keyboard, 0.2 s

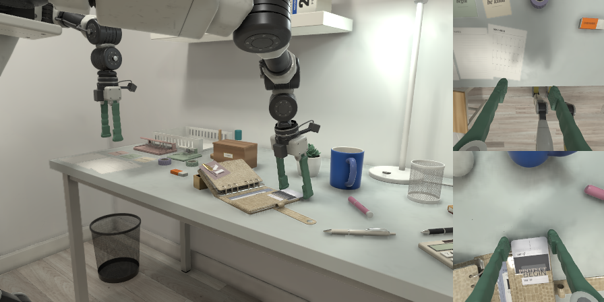R 198 325 967, 20 97 16, 59 1 -81, 77. L -387 209 1180, 0 100 0, 65 0 -76, 83. Camera 346, 0 22 98, 100 0 0

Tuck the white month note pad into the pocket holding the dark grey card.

R> z11
